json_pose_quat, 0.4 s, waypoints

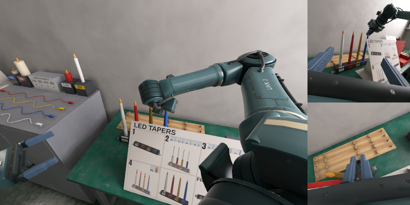R 408 -380 284, 29 -64 -71, -91 -41 -1, 10. L 511 42 261, -5 -100 7, -100 5 -5, 110. Base. Head -39 34. Camera 96 -54 613, 64 -52 -56, -63 -78 0
{"right": {"position": [0.408, -0.380, 0.284], "rotation": [0.203, 0.775, -0.505, 0.322], "gripper": 0.010}, "left": {"position": [0.511, 0.042, 0.261], "rotation": [0.517, 0.456, -0.505, 0.519], "gripper": 0.110}, "base": [0.000, 0.000, 0.000], "head": [-0.684, 0.600]}

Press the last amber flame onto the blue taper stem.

{"right": {"position": [0.407, -0.382, 0.269], "rotation": [0.201, 0.780, -0.504, 0.311], "gripper": 0.000}, "left": {"position": [0.511, 0.041, 0.260], "rotation": [0.518, 0.457, -0.505, 0.518]}}
